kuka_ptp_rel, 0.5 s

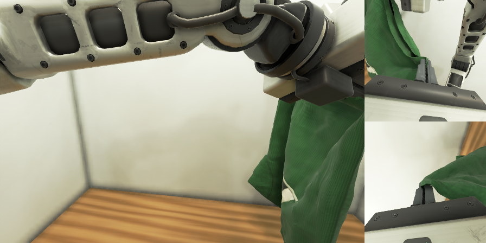R joints 151 52 -114 86 -81 71 117, 532 -303 1332, 80 5 -60, -59 -8 -80, 3. L joints 126 5 -84 90 -65 28 42, 325 -252 1299, 9 -94 -34, -84 -26 48, 3. Torso joints 389. Base. Head -3 14. Camera 133 -5 1312, 97 -5 -25, -5 -100 0

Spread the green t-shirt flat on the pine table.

R: PTP_REL {A1 -2.06, A2 1.70, A3 0.90, A4 -0.31, A5 -1.57, A6 1.56, A7 10.96}
R: GRIP(5.8)
L: PTP_REL {A1 5.41, A2 -3.93, A3 -0.13, A4 -3.38, A5 0.39, A6 5.30, A7 1.18}
L: GRIP(0.0)
SET_torso({t1 1.0})
